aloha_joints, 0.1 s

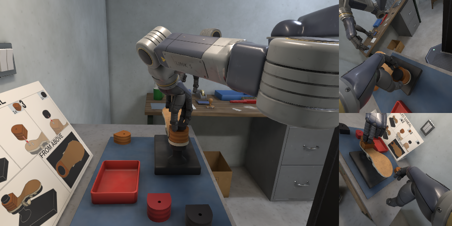R joints 79 66 -57 117 81 -91 -1, 407 -287 1079, 0 0 -100, 88 48 0, 69, tips 15 5 125, 24 89 125, 6 89 125, -10 40 67, -21 39 60. L joints 16 89 -85 69 122 -81 -70, 461 -27 1037, -1 -1 -100, 51 86 -1, 43, tips 15 -17 125, 24 -75 126, 6 -76 125, -10 -40 66, -21 -39 59. Torso joints 606. Base. Camera 538 547 1252, -8 -95 -31, -100 7 4
[0.284, 1.557, -1.480, 1.197, 2.134, -1.413, -1.225, 0.45, 0.015, -0.017, 0.125, 0.024, -0.075, 0.126, 0.006, -0.076, 0.125, -0.010, -0.040, 0.066, -0.021, -0.039, 0.059, 1.383, 1.161, -0.997, 2.044, 1.416, -1.595, -0.013, 0.72, 0.015, 0.005, 0.125, 0.024, 0.089, 0.125, 0.006, 0.089, 0.125, -0.010, 0.040, 0.067, -0.021, 0.039, 0.060, 0.606, 0.000, 0.000, 0.000]

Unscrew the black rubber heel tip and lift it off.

[0.088, 1.564, -1.482, 0.931, 2.154, -1.730, -1.675, 0.45, 0.014, -0.017, 0.125, 0.024, -0.075, 0.125, 0.006, -0.076, 0.125, -0.010, -0.040, 0.066, -0.021, -0.039, 0.060, 1.386, 1.156, -1.000, 2.046, 1.414, -1.594, -0.015, 0.72, 0.015, 0.004, 0.125, 0.024, 0.089, 0.125, 0.006, 0.088, 0.125, -0.010, 0.040, 0.067, -0.021, 0.039, 0.060, 0.608, 0.000, 0.000, 0.000]
